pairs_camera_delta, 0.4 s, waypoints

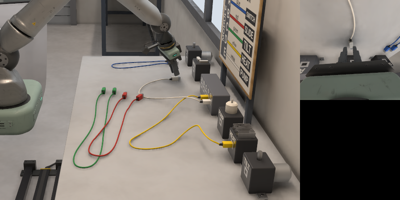R 99 -116 1833, 27 75 60, -39 -49 78, 18. Base. Camera 643, 3 -92 -39

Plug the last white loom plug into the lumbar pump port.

position x=+1 y=+20 z=+6 rotation rx=+8.8 ry=-1.1 rz=+3.3 | base forward=+0 left=+0 turn_left=+0.0
